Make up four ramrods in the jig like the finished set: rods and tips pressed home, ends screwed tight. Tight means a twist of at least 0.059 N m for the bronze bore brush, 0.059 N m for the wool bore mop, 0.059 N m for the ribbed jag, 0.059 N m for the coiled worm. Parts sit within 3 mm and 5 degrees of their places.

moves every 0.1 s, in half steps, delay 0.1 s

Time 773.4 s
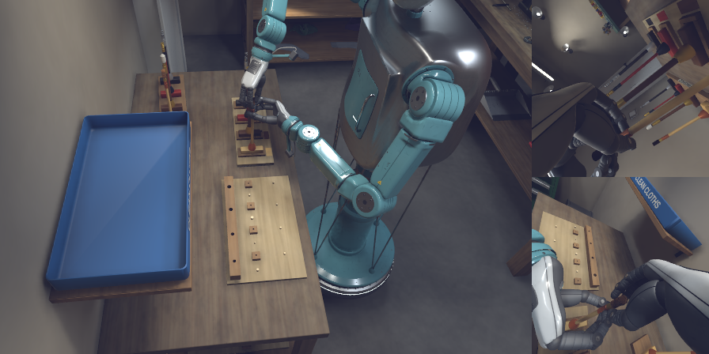C551 R499715501500600500444500417016t515531624i524562625m506563624e527628582 L498726505401500516484511402002t512477626i520461612m505459610e583723415

R497500501500470500500
R496500500499470502500t501499500
R498502499500466500500m501500500
R500502500500454500500e489604562
R499500502500440500500e492624552
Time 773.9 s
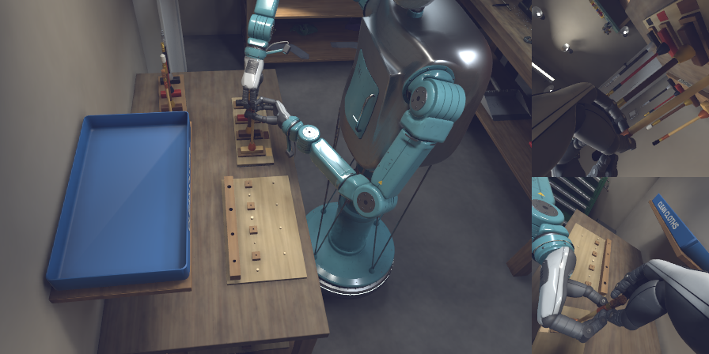C551 R499715501500600500471500404019t515530625i524563626m506564625e527627580 L498725505401500516484511402002t513477626i520461612m505459610e584723415

R498500504500432500500e490612524
R499500502500420500500
R500500500500402500500
R498500499500390500500
R498500499500386500500
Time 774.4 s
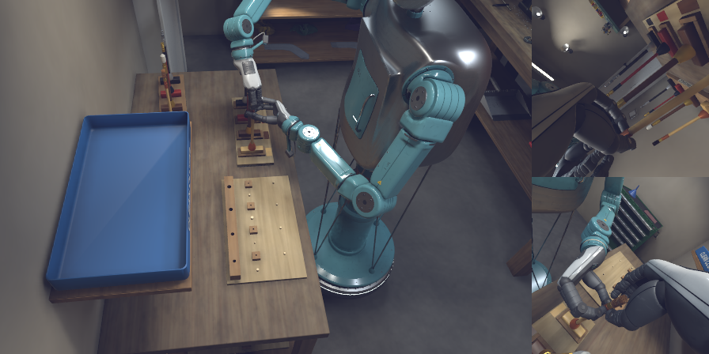C551 R499715501500600500538500407019t515530624i524563626m507564625e522652581 L498725505401500516484511402002t513477626i520461612m505459610e583723415

R501500498500386500500e474510391
R501500498501386503500
R498500499501386503500e491484388
R498502499502386501500
R498498499504416502500
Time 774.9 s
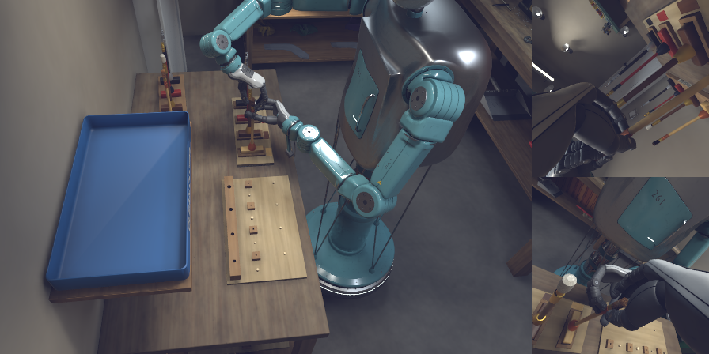C551 R499715501501600498599499486019t515530624i524563626m507564625e517655554 L498725505401500516484511402002t513477626i520461612m505459610e584723415

R497500501503460504500
R496500503
hold
hold
Rt500504500i499496500m500496500
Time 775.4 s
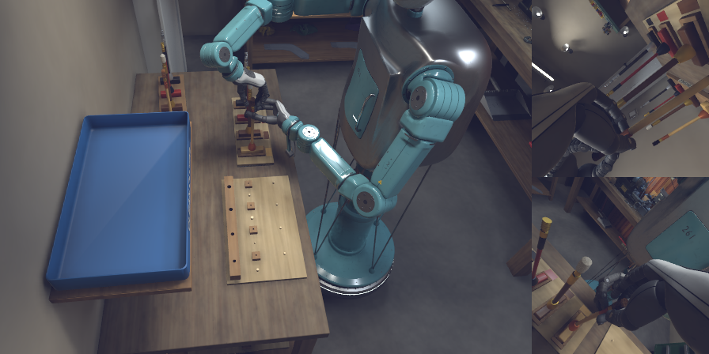C551 R499715501500600499597500525019t515530624i524563626m507564625e517655545 L498726505401500516484511402002t513477626i520461612m505459610e584723415

Rt500505500i499494500m500495500
Rt500505500i500494500m500495500
Rt500505500i500494500m500499500
Rt500505500i500494500
Rt500505500i500493500
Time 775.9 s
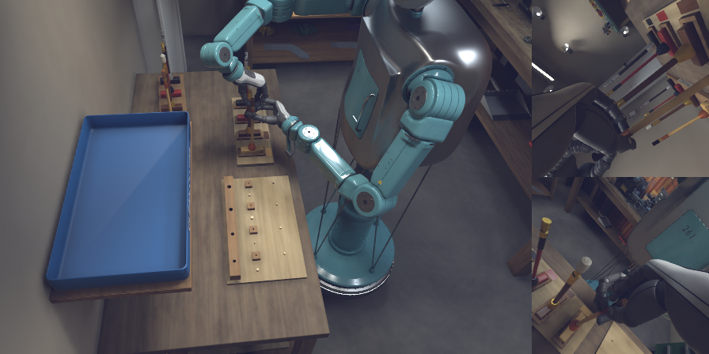C551 R499715501500600500597500525009t515535625i524557626m507560626e517655545 L498726505401500516484511402002t513477626i520461612m505459610e584723415

Rt500503499i500498499m499496499
Rt500507497i499497498m499493497
Rt501512495i498497497m499491496
hold
R500500500500510500500t501512496i499497499m500491497
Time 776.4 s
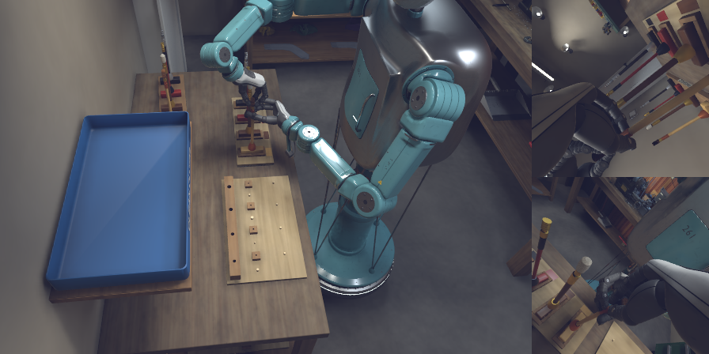C551 R499715501500600500597500524003t516538624i523552625m506559625e517655545 L498726505401500516484511402001t513477626i520461612m505459610e584723415

R500500500500550500500e497500537
R499500502500592500500t500511496
R500500504500610500500m499490496e502500599
R501500503500614500500
R500500500500614500500e518490607
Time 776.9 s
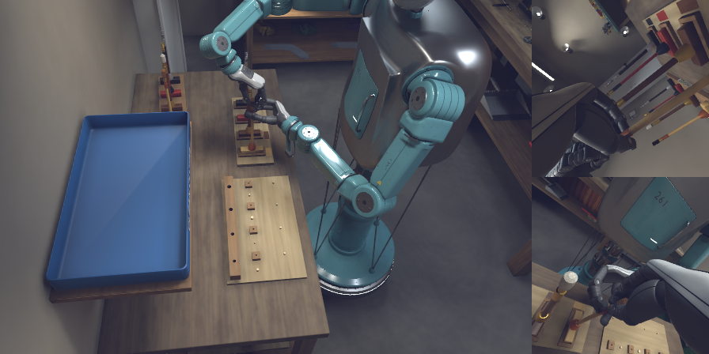C551 R499715501500600500595500470002t516539624i523551625m507560626e517655559 L498726505401500516484511402001t513477626i520461612m505459610e583723415

R499500502498614499500
R499500502498614499500e532470597
R499500502500610500500
R497500501499592502500e524444546
R497500501497572501500
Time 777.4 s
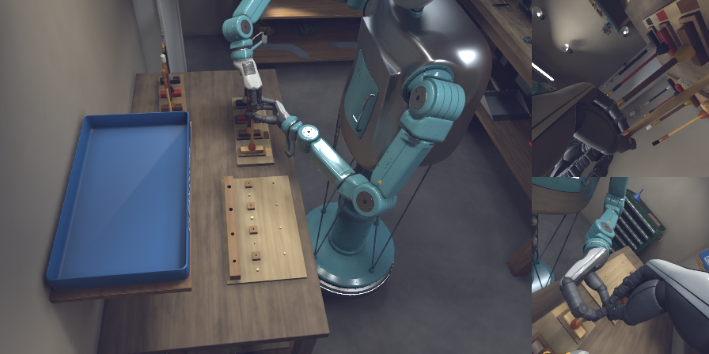C551 R499715501500600501523501403002t516539624i523551625m506560626e524648584 L498726505401500516484511402002t513477626i520461612m505459610e583723415

R497500501499564502500t498510497e513426500
R496500503500560500500
R497500501500554500500e506446483
R499502502500548500500e503490499
R498502504500548500500e500522513
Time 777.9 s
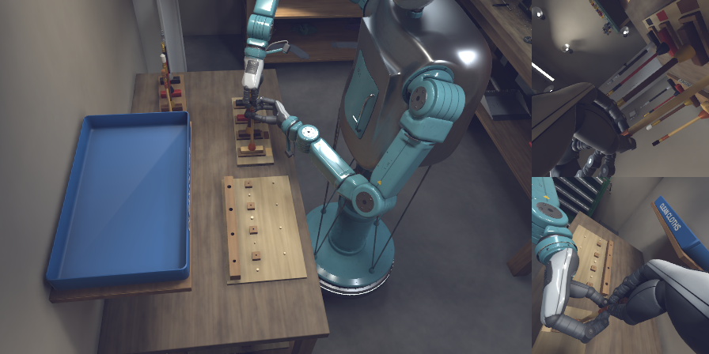C551 R500715501501600500465500406002t516539624i523552625m506560626e527632584 L498726505401500516484511402002t513477626i520461612m505459611e583723415

R496502503502550501500e496546521
R496502503502564501500
R495502502501584503500
R495502502501600503500
R495500502501608503500e469516428
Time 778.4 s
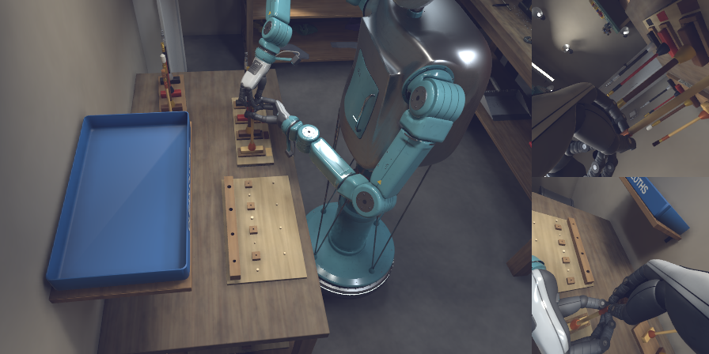C551 R500715501501600500421501438002t516539624i523551625m506559626e525641584 L498726505401500516484511402002t512477626i520461612m505459611e583723415

R495500502502612501500t497510496i500498499m500490495
R496502503502614501500e472514399
R496500503502616501500
R498500504504614502500i499500500e488512400
R498500504504614502500e496502406
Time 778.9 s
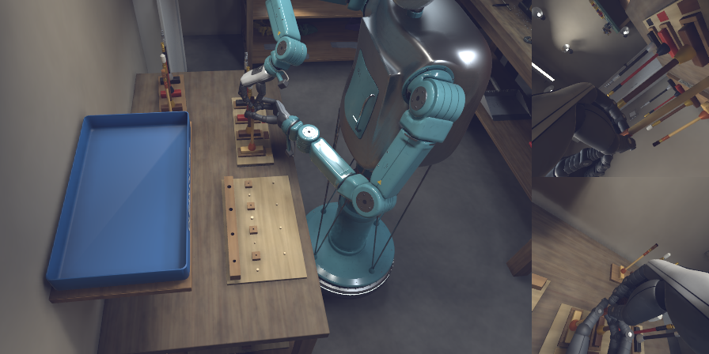C551 R499715500501600499406501535002t516538624i523550624m507559625e518646562 L498726505401500516484511402002t512476626i520461612m505458611e583723415

R499500502502614501500e501498418
R499500502503592499500e505490437
R499500502503548499500
hold
hold
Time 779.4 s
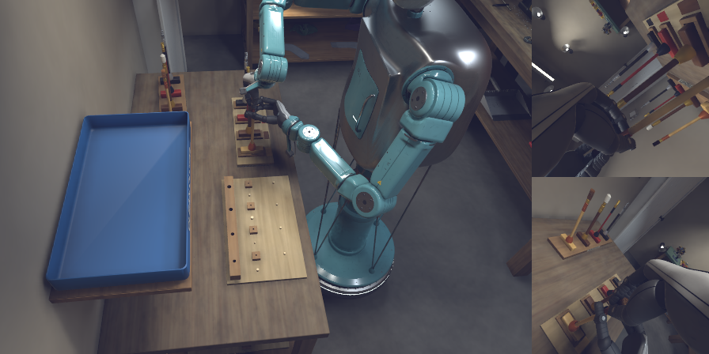C551 R499715500500600500463500593002t515537624i523551624m507559625e517645544 L498726505401500516484511402001t512476626i520461612m505459610e583723415

Rt498510496i501500500m499492496
Rt499504499i501500500m500497499
Rt500499500i500501500m500501500
Rt500499500
Rt500498500i499503500m500502500
Rt500498500i500503500m500503500
R500500500t500496500i500508501m500505500
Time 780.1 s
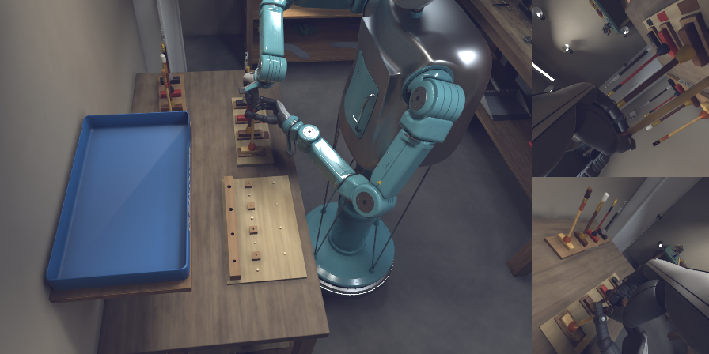C551 R499715501500600500464500593007t516534624i523553624m507560626e518645544 L499726505401500516484511402001t512476626i520461612m505459610e583723415

Rt499495500i501511501m500503500
Rt499495500i501508501
Rt499497500
R500500500500494500500t500500499i500501500
R500500500500458500500t500501500i500501500
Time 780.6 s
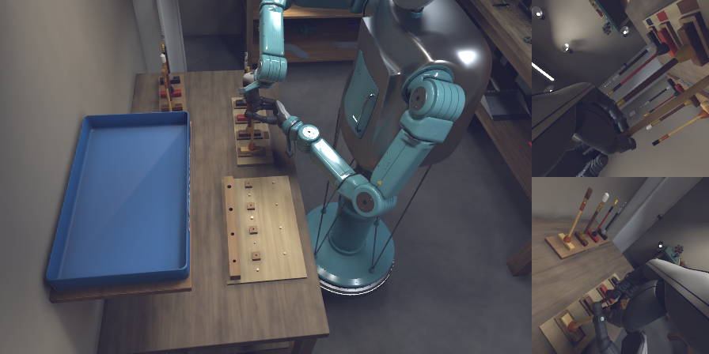C551 R499715501500600500462500593020t515529624i524563625m507564626e517645544 L498726505401500516484511402001t512477626i520461612m505459610e583723415

R500500500499416502500e501468543
R501500503500394500500
R501500503500388500500
R502500501498388499500e511470584
R502500501498388499500
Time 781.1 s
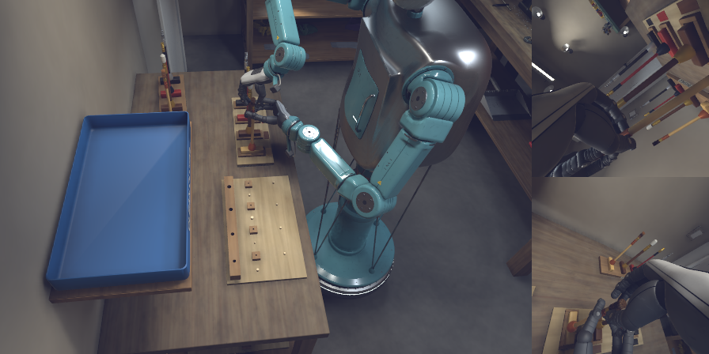C551 R499715501500600500407500536020t515529624i524564625m507564626e518639556 L498726505401500516484511402001t512477626i520461612m505459610e583723415

R502498501500388500500
R501500503500388500500e528492595
R499502502501390498500
R499502502499394497500e528474552
R497498501498420499500
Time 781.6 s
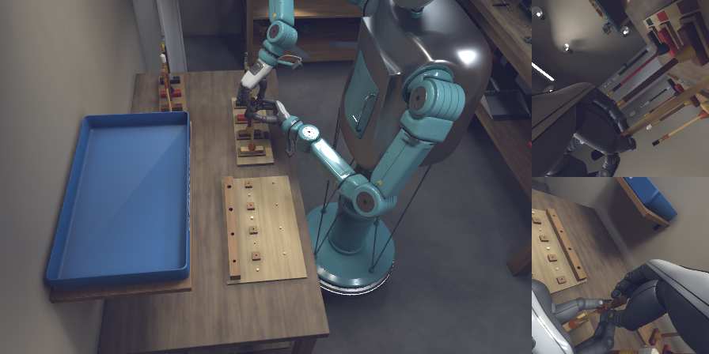C551 R500715501500600501422501438020t515529624i524564625m507564626e524634580 L498726505401500516484511402001t512477626i520461612m505459610e583723415

R496496500497448501500
R496500498498464499500e505462480
R497500501499468497500
R497500501500468500500e504464470
R496498500499470502500
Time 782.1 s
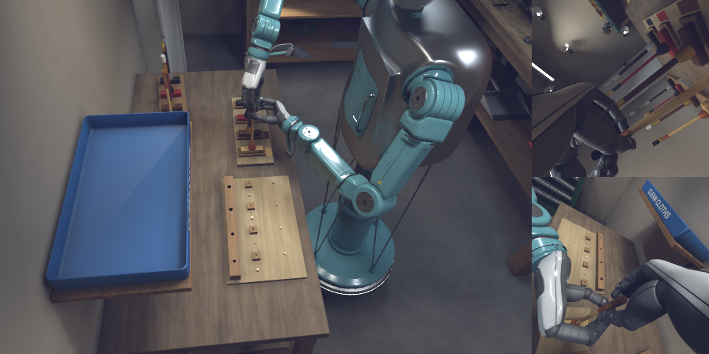C551 R499715501501600500457500410020t515529624i524564625m507564626e527624578 L498726505401500516484511402001t512477626i520461612m505459609e583723415

R498500499500468500500
R500502500500454500500e488600555
R499502502500438500500e490620546
R498500504500432500500e489612521
R499500502500420500500
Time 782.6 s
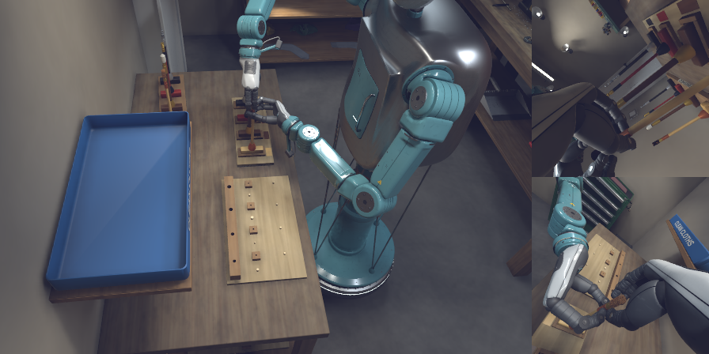C551 R499715501500600500498500400020t515529624i524564625m507564626e526640585 L498726505401500516484511402001t512477626i520461612m506459609e583723415

R500500500500402500500
R499500497499390502500
R498500499499386502500e469524402
R500500500500386500500
R501500498502386501500e481498385
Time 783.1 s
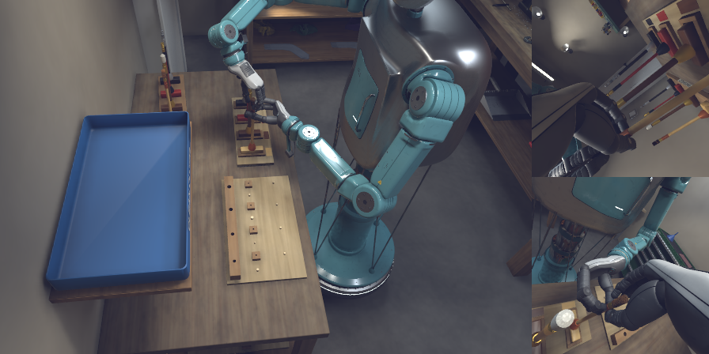C551 R499715501500600499579499439020t515529624i524564625m507564626e519656572 L498726505401500516484511402001t513477626i520461612m506459609e583723415

R500502500501386503500e488488386
R498500499503386504500
R498498499503416504500
R497498501504460502500
hold
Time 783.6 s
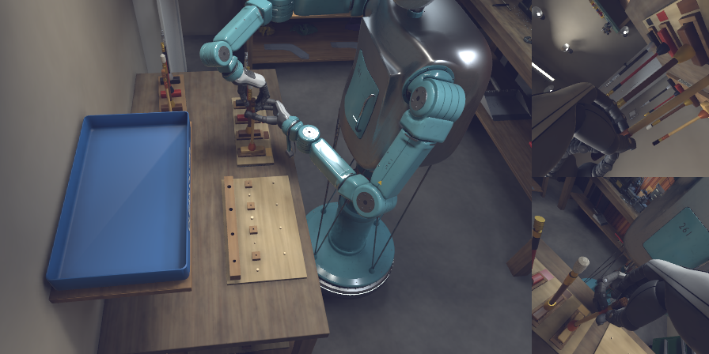C551 R499715501501600499597499523020t515529624i524564625m507564626e517655546 L498726505401500516484511402001t513477626i520461612m506459609e584723415

hold
hold
hold
Rt500504500i500497500m500496500
R500502500t500505500i500495500m500494500
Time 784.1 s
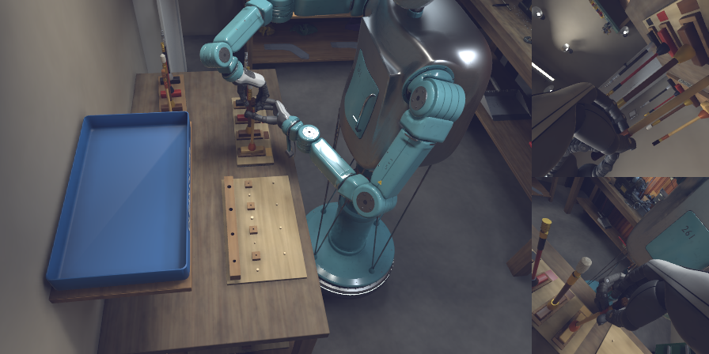C551 R499715501501600500597499524019t515530624i524564625m507564626e517655545 L498726505401500516484511402001t513477626i520461612m506459609e584723415

Rt500505500i500495500m500494500
Rt500505500i500495500m500500499
Rt500505500i500495500
Rt500505500i500495500
Rt500499500i500494500
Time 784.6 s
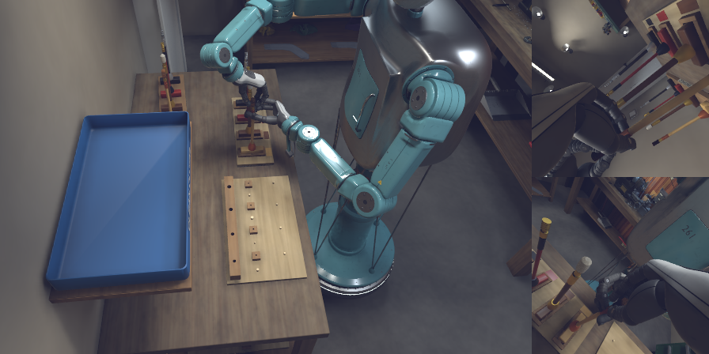C551 R499715501500600500597500524008t515537625i524556626m507562625e517655545 L498726505401500516484511402001t513477626i520461612m506459609e584723415

Rt500502499i500499499m499498499
Rt501508497i499497498m499495498
Rt501515494i498496497m499493497
R500500500500510500500t501517494i498494498m500492497
R500500500499550502500i499495498m500492497e496496538
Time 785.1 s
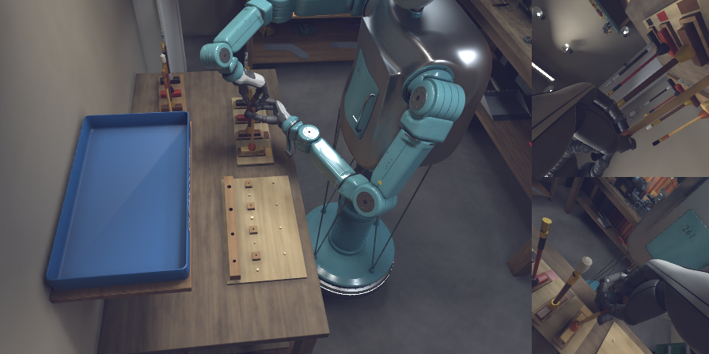C551 R499715501500600500597500524002t516540623i523552624m506561625e517655545 L498726505401500516484511402001t513477626i520461612m506459609e584723415

R499500502499592502500t501514495m500491497
R500500504500610500500e504498603
R501500503498614499500m499490496
R500500500498614499500e519490610
R500500500498614499500
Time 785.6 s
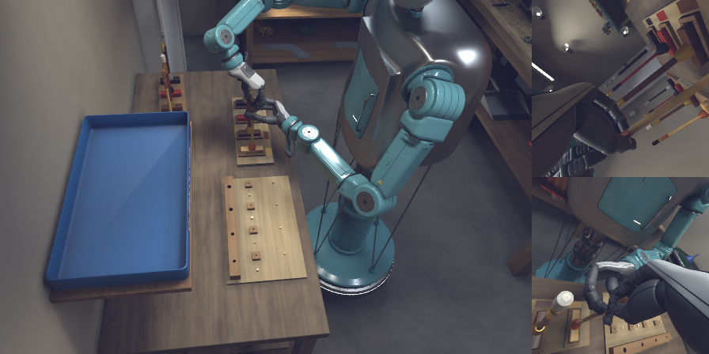C551 R499715501500600500581501442000t515541623i523551624m506562625e518655564 L498726505401500516484511402001t513477626i520461612m506460609e584723415

R498500499500614500500
R497500501499610502500e531460576
R498500499497592501500e524440546
R498498499497572501500
R496500500499564502500e511430496
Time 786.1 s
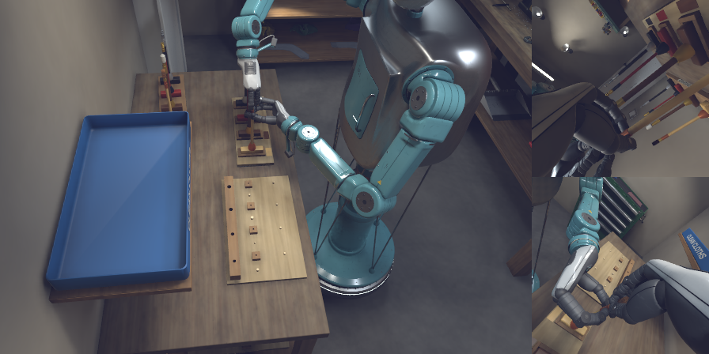C551 R500715501500600501502501400000t516541623i523551624m506562625e525645585 L498726505401500516484511402001t513477626i520461612m506459610e583723415

R496500500499560502500
R497500501500554500500t499512496i499497499e506446483
R497500501500550500500e504490502
R496500503500550500500e500530518
R495500502499552502500t499513495m500489495e496550521
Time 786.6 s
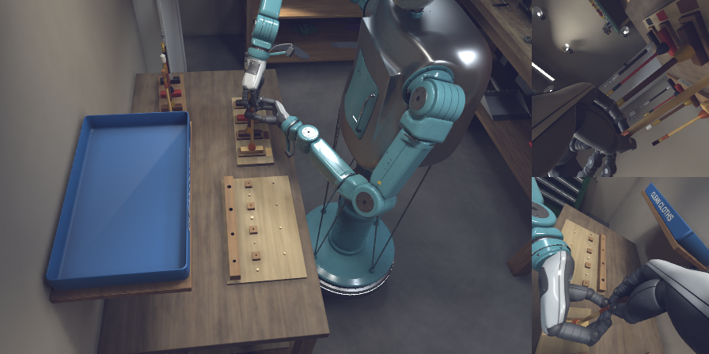C551 R500715501501600500453501412000t516541624i523551624m506562625e527632584 L498726505401500516484511402001t513477626i520461612m505459610e583723415

R495500502501566503500
R493500501501586503500
R493500501501600503500
R493500501501610503500e468516426
R492500503501614503500
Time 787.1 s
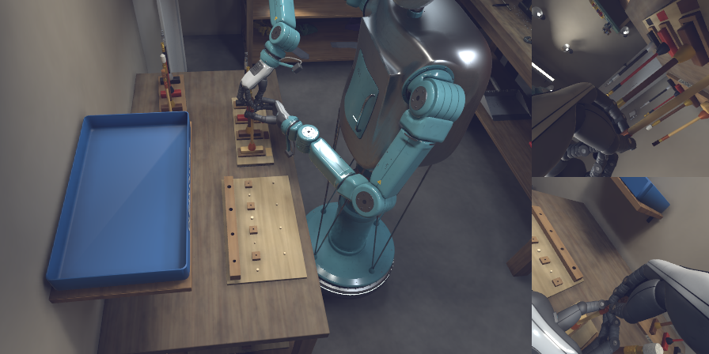C551 R500715500501600500406501465000t516541624i523551624m506562625e523643581 L498726505401500516484511402002t512477626i520461612m505459610e583723415

R494500504502614501500e473514402
R494500504504614502500
R496500504504616502500e489508402
R498500504504616502500e496506411
R498500504504614500500e502496420
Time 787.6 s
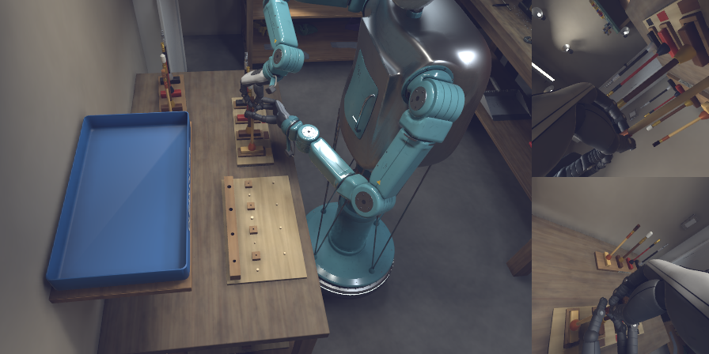C551 R499715500500600499423501563000t514539624i522549623m506561625e517646556 L498726506401500516484511402002t512476626i520461612m505458610e583723415

R498500504503590499500t502516494i500501500e505490442
R498500504502546501500
Rt505515494i501503501
hold
hold
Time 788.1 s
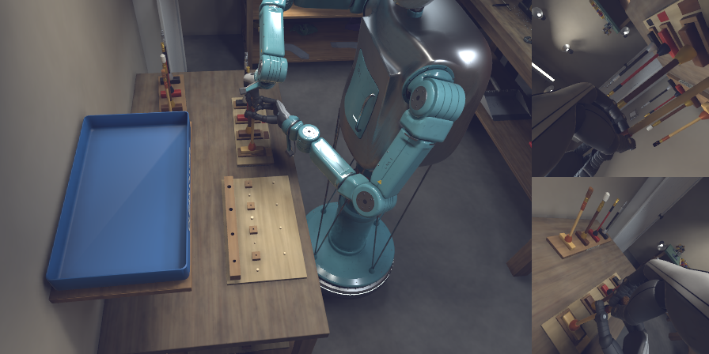C551 R499715500500600499463501593000t511540624i522548622m506562625e517645544 L499726506401500516484511402001t512476626i520461612m505458610e583723415

R498498504t503508498i500501501m500494498
Rt499500500i499500500m500500501
Rt500499500i500501500m500501500
R498498504t500499500i500503500m500502500
Rt501499499i501504500m500503499
R499496502t501499500i501505501m500503500
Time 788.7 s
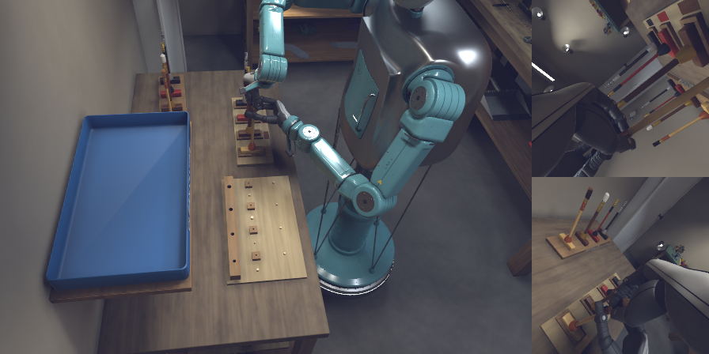C551 R499715500500600500464500593005t509536624i522548622m507563625e517645544 L499726505401500516484511402001t512476626i520461612m505459610e584723415

R501494503t503491500i502515502m500508500
R501490503t505487500i502522503m500509500e501488498
R500476500t506486499i501521502m500506500e504468496
R498462499t503494500i500509501m500501500e505454494
R501458498t501500500i499500500m500498500e508458497
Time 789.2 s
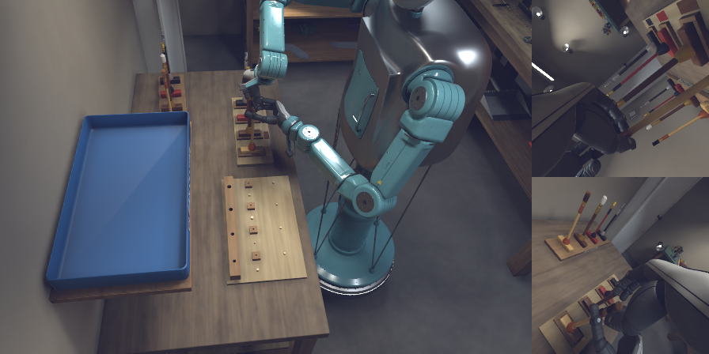C551 R499711501500600500464500593035t515522624i524572625m507572625e518642544 L498726505401500516484511402001t512477626i520462612m506459609e583723415

R502464501e507466499
R500478500m500498500e505478498
Rm500499500
hold
hold
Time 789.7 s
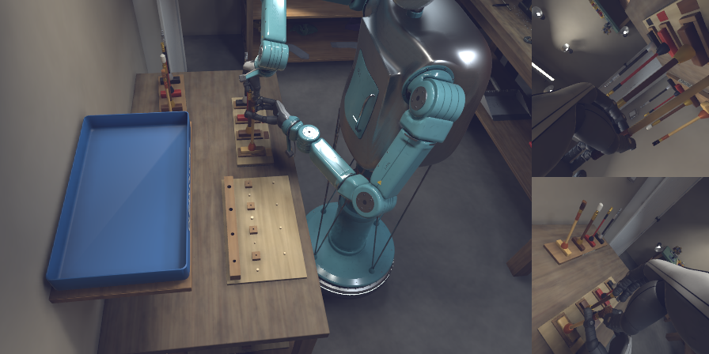C551 R499705501500600500464500593032t516523624i523570625m507570625e519634544 L498726505401500516484511402001t512477626i520462612m506459609e583723415

Lt502513498i500501500m500501500
Lt506521499m500502501
Lt511526498
Lt508516499
Lt499511498m500499499
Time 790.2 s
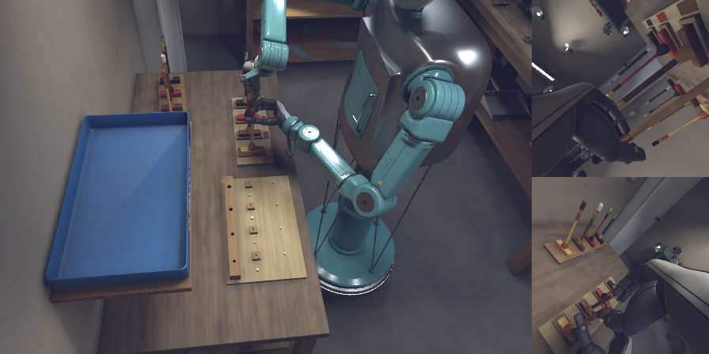C551 R499705501500600500464500593032t516523624i523570625m507570625e519634544 L499726505401500516484511402022t520499625i520462612m505461610e584723415

Lt493506499
hold
Lt498502500
Lt499500500
Lt499500500
hold
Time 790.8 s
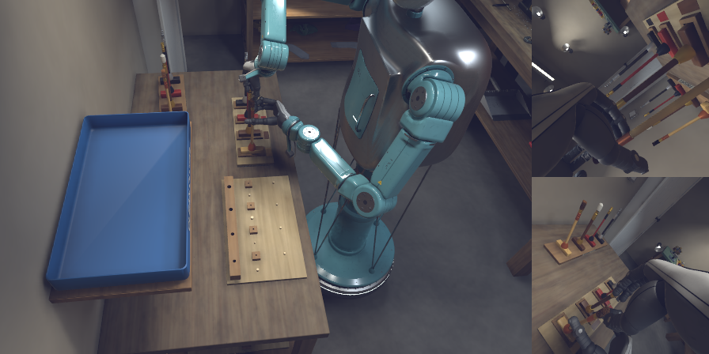C551 R499705501500600500464500593032t516523624i523570625m507570625e519634544 L498726505401500516484511402030t515506624i520462612m506460609e584723415

hold
R497500523500492500500t500498500i500503500m500502500 L521500502
R493502550500484500500 L543500508
R492504574500476500500m500502500 L552502526
R492504583500472500500 L546500546
R494502571500476500500 L525498571t501498500
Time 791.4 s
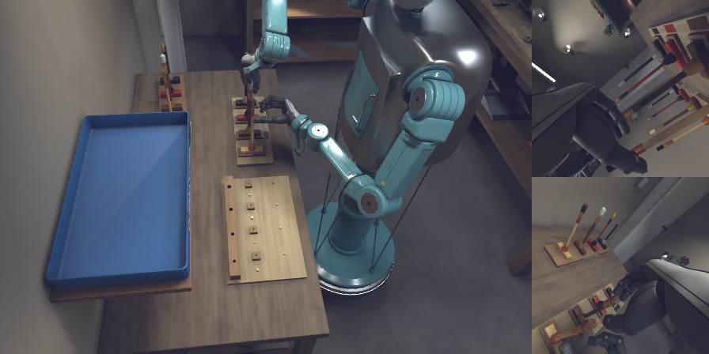C551 R498705512500600500451500587036t515522624i523572625m507572625e519633554 L507726509401500516484511402030t514506624i520462612m506460609e587724415

R495502549500476500500e512486555 L500500585
R496502525500448500500e516482553 L473500576t500497500
R498500508500414500500e521488569 L456500556
R501498503500398500500e529492584 L451500531
R502500501500394500500 L453502512
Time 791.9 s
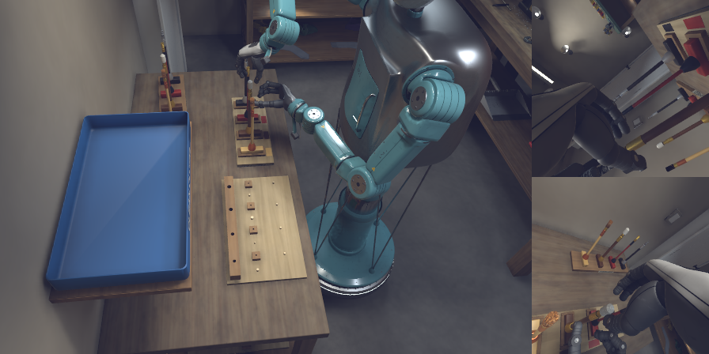C551 R497705521500600500414500551036t515521624i523573625m507572625e523630573 L503725527401500516485511402027t515503624i520462612m506460609e583725432

R500498500500394500500e545504594 L465500498t500499501
R502498501500396500500 L480500495
R502498501500398500500e551510581 L492500494
R501500503498402499500
R497500501498416499500e533492537
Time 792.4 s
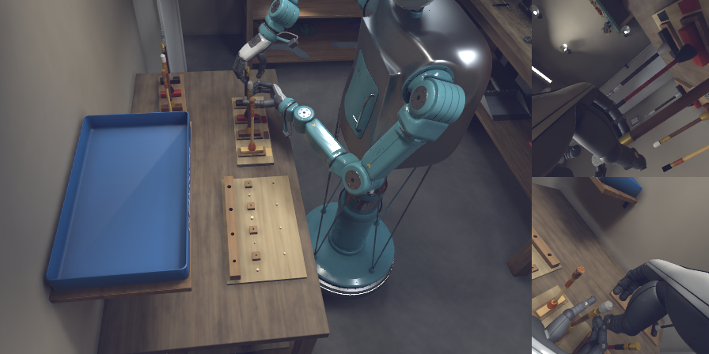C551 R497705521500600501409500459036t515521624i523573625m507572625e535631597 L496726527401500516484511402026t515502625i520462612m506460609e579724435

R497500501498432499500
R497498501500440500500
R497498501500440500500e502508505
R496500500500438500500e496542513
R498500499500438500500e489564513
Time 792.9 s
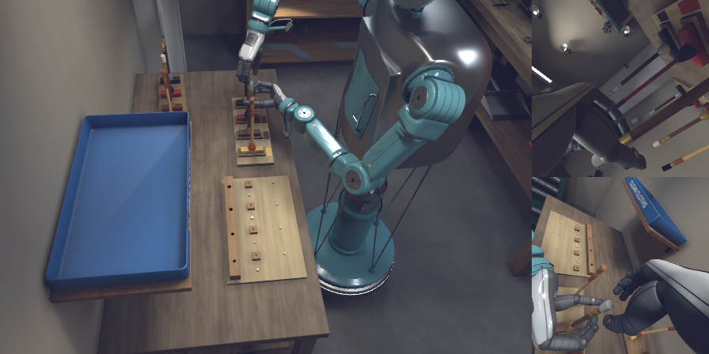C551 R497705522500600500450500413036t515521624i523573625m507572625e540630602 L496726526401500516484511402026t515502625i520462612m506460609e579724434

R500500500500436500500e486570506
R500500500500422500500e478574491
R499500502500404500500
R500500500500394500500
R499498497499392502500
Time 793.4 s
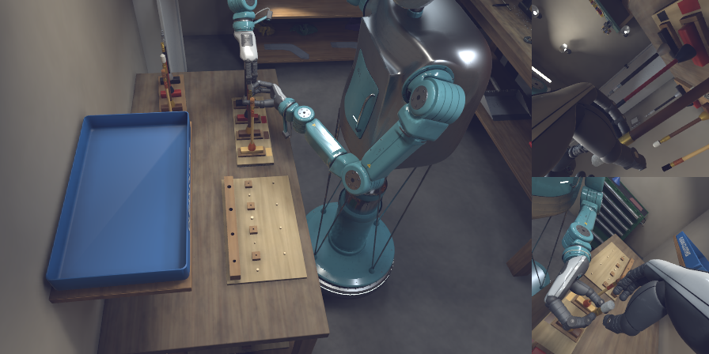C551 R497705522500600500521500402036t515521624i523573625m507572625e534647600 L496726526401500516484511402026t515502625i520462612m506460609e579724434

R499500497500392500500e448508416
R500500500500392500500
R498498499502394501500e458496405
R498500499502394501500e467484405
R498498499501392503500 L500500500
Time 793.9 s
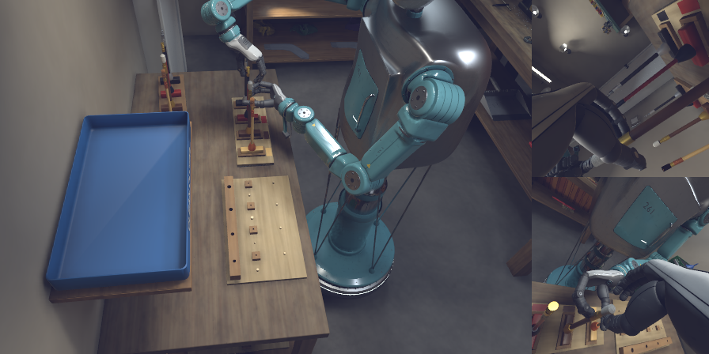C551 R497705521501600499593499463036t515521624i523573625m507572625e522651579 L496726526401500516484511402026t515502625i520462612m506460609e579724434

R498498499501396503500e484480425
R497500501504428502500e494474450
R497498501504470502500
R499500502
hold
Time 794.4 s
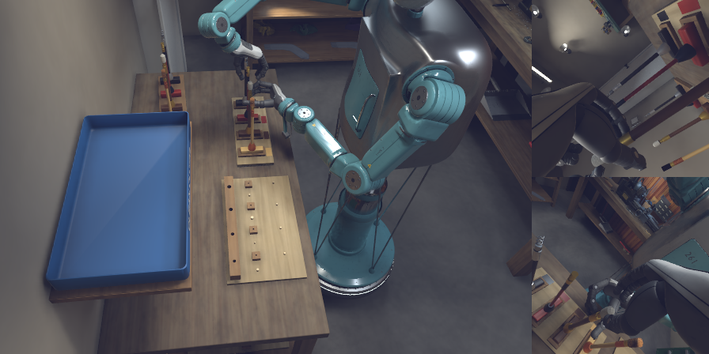C551 R496704521501600500597499524036t515521624i523573625m507572625e518646563 L496726526401500516484511402026t515502625i520462612m506460609e579724435

hold
Lt500493500
Lt501476500
Lt498475501
Lt499476499
Lt498478498
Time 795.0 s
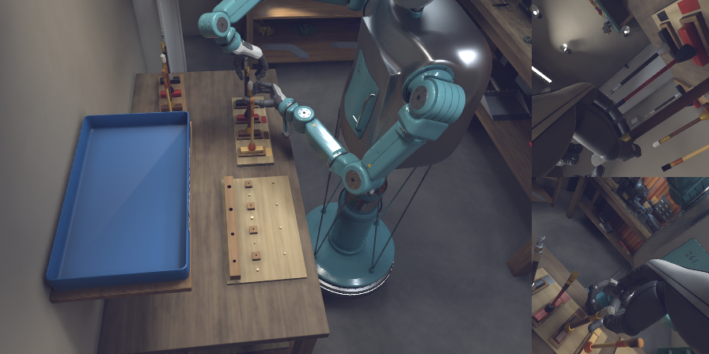C551 R496704521500600500597500524036t515521624i523573625m507572625e518646563 L496726526401500516484511402009t515485625i520462612m505460609e579724435

Lt498475496m500502500
Li499503497m500505498
Lt498477496i499506495m500509497
Lt498478495i498510492
Li498511491m499509496
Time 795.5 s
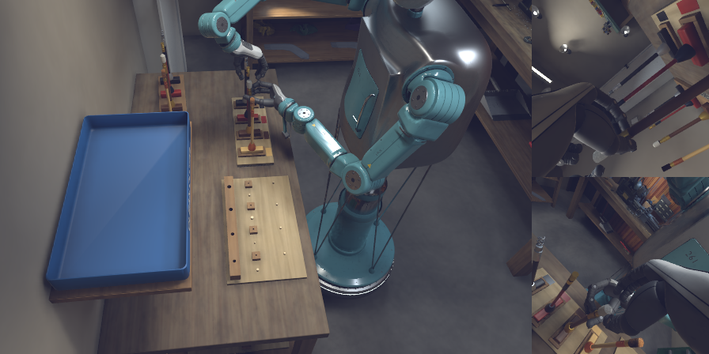C551 R496704521500600500597500524036t515521624i523573625m507572625e518646563 L496726526401500516484511402006t512479626i521459614m505457612e579724435

hold
hold
R499520502t500502500i500499500m500497500
R498540504t500505500i500496500m500495500
R499544502m500495500
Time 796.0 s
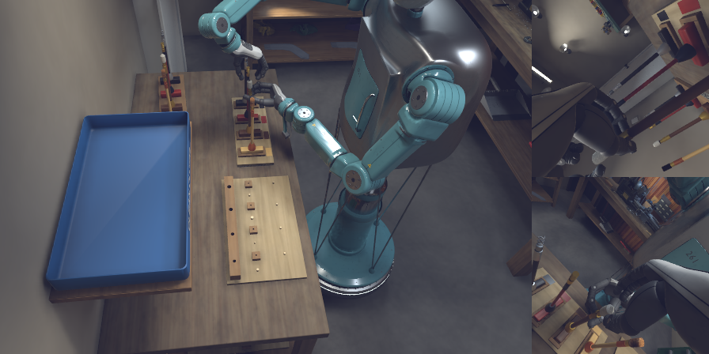C551 R496706522500600500597500524035t515522624i523572625m507572625e518647563 L496725526401500516484511402005t511480626i520460612m505459612e579724435

R500536500i500496500m500495500
R500522500t500503500i500496500m500495500
R500510500t500503500m500495500
R500504500t500503500i500496500m500495500
Rt499503500i500496500m500495500
